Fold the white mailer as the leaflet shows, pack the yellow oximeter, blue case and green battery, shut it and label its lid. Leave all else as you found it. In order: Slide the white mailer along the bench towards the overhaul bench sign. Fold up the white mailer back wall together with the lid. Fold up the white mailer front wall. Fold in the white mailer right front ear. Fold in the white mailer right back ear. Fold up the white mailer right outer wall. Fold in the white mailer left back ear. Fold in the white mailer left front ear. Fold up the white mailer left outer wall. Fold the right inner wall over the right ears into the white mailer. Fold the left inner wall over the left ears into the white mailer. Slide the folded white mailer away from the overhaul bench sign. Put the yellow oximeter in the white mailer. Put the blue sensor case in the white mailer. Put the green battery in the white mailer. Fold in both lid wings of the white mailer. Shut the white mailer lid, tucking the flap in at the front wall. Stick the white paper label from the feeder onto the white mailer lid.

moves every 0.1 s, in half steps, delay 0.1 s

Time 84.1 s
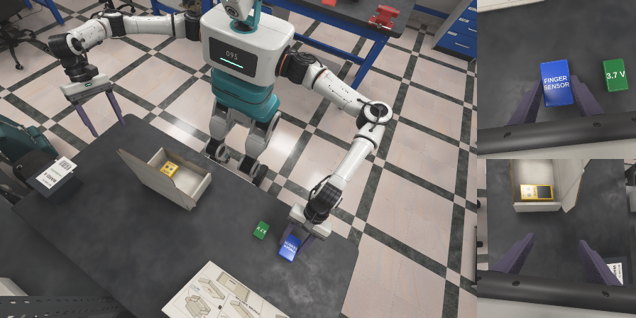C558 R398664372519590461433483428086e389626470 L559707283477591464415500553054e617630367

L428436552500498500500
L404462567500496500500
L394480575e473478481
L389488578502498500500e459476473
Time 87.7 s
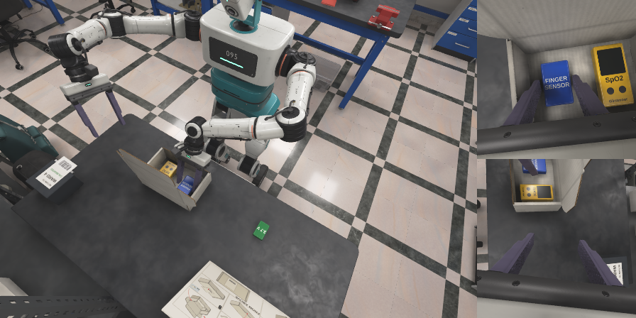C558 R398664372519590461433483428086e389626470 L463704339479590463413500549062e549621353

L520404493500508498500
L559438480502522492500
L599474469504534488500
L615494462504542488500
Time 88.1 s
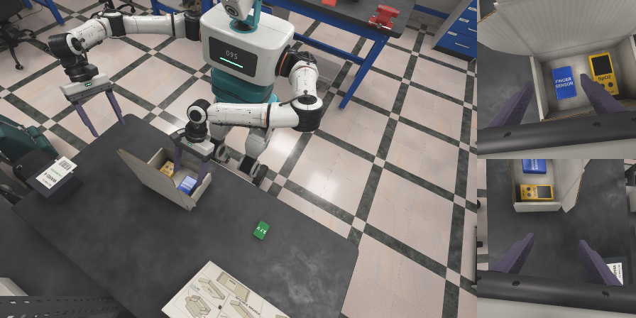C558 R398664372520590461433483428086e389626470 L472687337478592466419503559092e564614352

L615500460502546486500
L603506457503550484500
L591512455505554482500e578512512
L580516453505556482500
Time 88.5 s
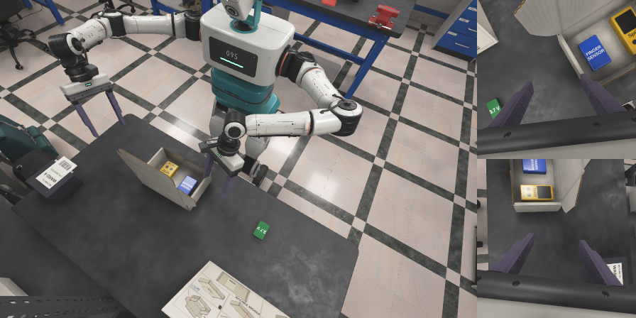C558 R398664372519590461433483428086e389626470 L496687328477595477446508584092e587617353

L570518452503556482500
L564520452503556482500
L560520452503556482500
L558520452503556484500
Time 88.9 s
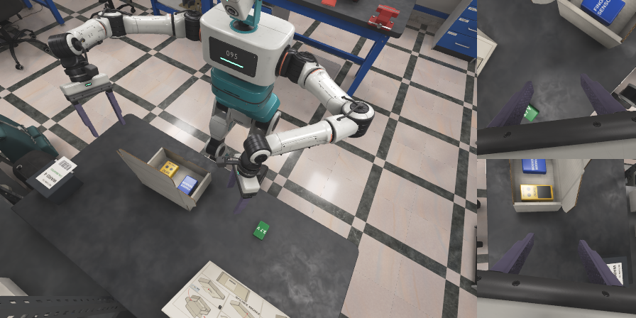C558 R398664372519590461433483428086e389626470 L510691318481597487481509598092e592620354

L560522452503556484500
L560520452503554482500
L560520452503556482500
L560520450503556484500
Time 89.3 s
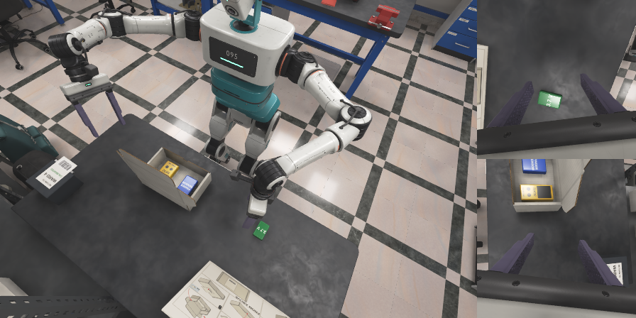C558 R399664372519590461433483428086e389626470 L524695307491600497529505596092e590624353

L556520454503552484500
L535512471500532490500
L510504490500512496500
hold
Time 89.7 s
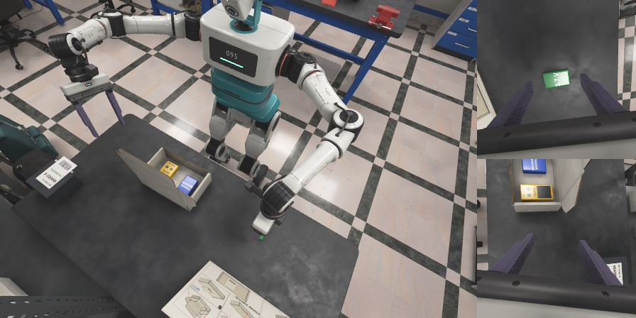C558 R398664372519590461433483428086e389626470 L534699299499600501557500582092e587625352

hold
L502526500498496500500
L502552498498494500500e498512498
L504564498500494500500
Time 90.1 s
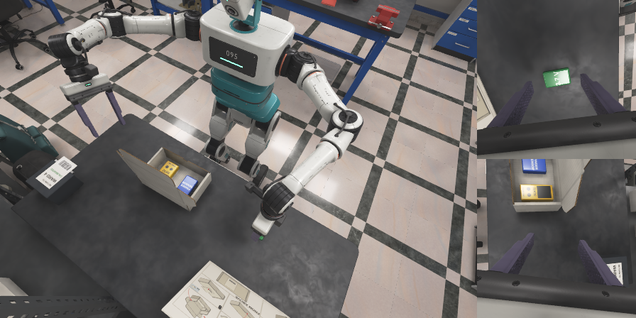C558 R398664372519590461433483428086e389626470 L534701299500600500556500583092e587626352

L502558498500496500464
L502536498
hold
hold
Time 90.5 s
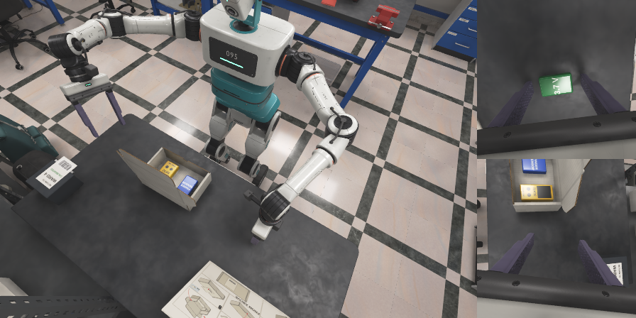C558 R398664372519590461433483428086e389626470 L535713298500600500553500585092e586630351

hold
hold
L500492502
L498452502500500500494
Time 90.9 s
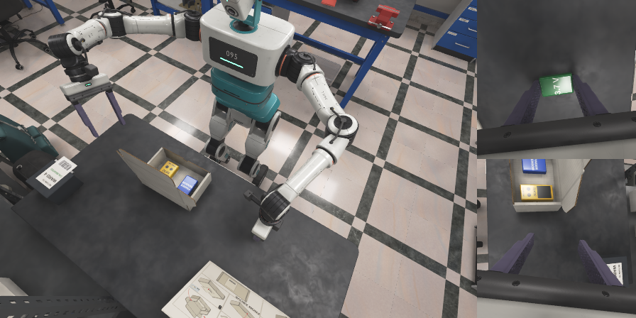C558 R398664372519590461433483428086e389626470 L535712298500600500554500584061e586630351

L490410506500498500500
L461408529
L430430554500498500500
L408454569500496498500
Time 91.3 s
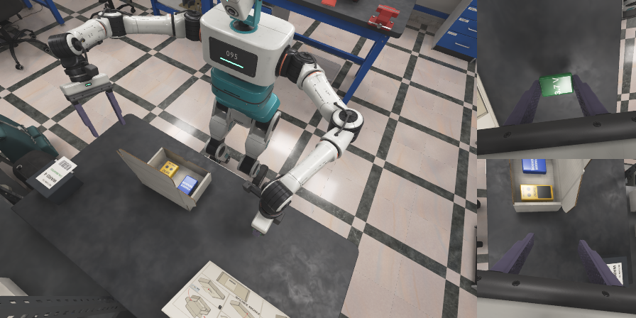C558 R399664372519590461433483428086e389626470 L529696303500600500553500585061e585622352

L397470577502496500500e450478494
L391480579502496500500e440478496
L389486576e430482498
L390490570500498502500
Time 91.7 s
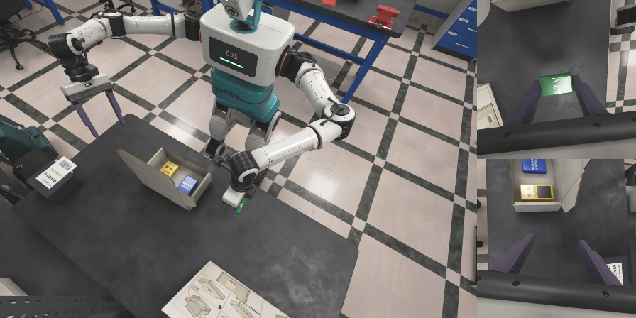C558 R399664372519590461433483428086e389626470 L506689319501600500550500587061e571618351

L392494567
L394498563
L394502557
L392504555
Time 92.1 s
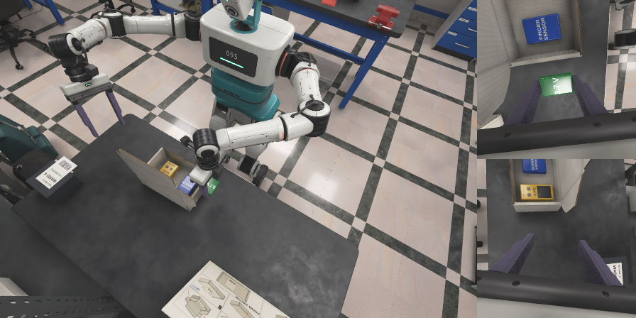C558 R399664372519590461433483428086e389626470 L482688334500600500549500587061e552617353

L392504555
L392502557
L398502553
L437502532
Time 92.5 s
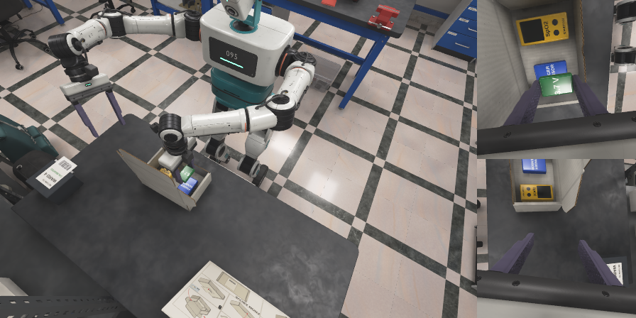C558 R398664372519590461433483428086e389626470 L458689346500600500549499587061e529620361

hold
hold
hold
L500500500
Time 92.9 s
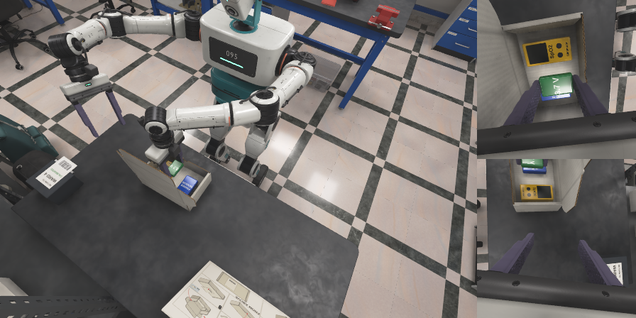C558 R399664372519590461433483428086e389626470 L453689348500600500549500587061e527620362

hold
L500518500
L500552500
L500578500
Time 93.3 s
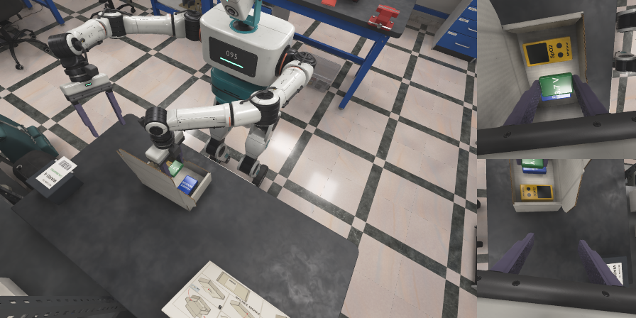C558 R399664372519590461433483428086e389626470 L453691348500600500549500587061e527621362

L500584500e496536498
L500570500
L500550500
L500528500500500500510
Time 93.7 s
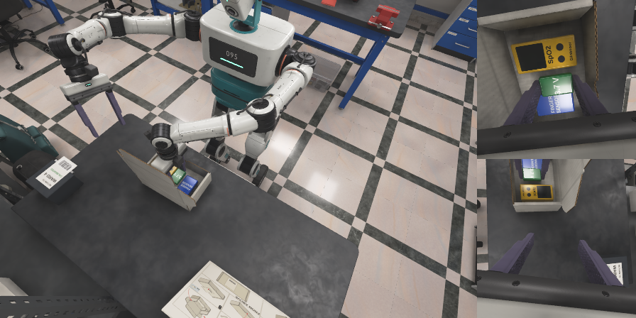C558 R398664372519590461433483428086e389626470 L453709348500600500549500587061e526630362

L500512500500500500508
hold
hold
hold
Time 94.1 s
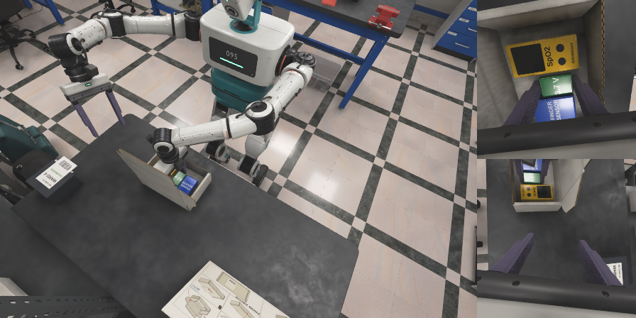C558 R398664372519590461433483428086e389626470 L453712348500600500549500587069e526631362

hold
L500476500
L500434500
L502404498
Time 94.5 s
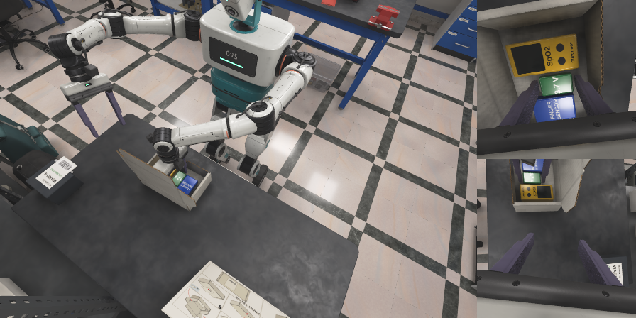C558 R398664372519590461433483428086e389626470 L453708348500600500549500587069e527627362

L504398498
L516404489502500504514
L537412473502502512500
L561424458503504520500
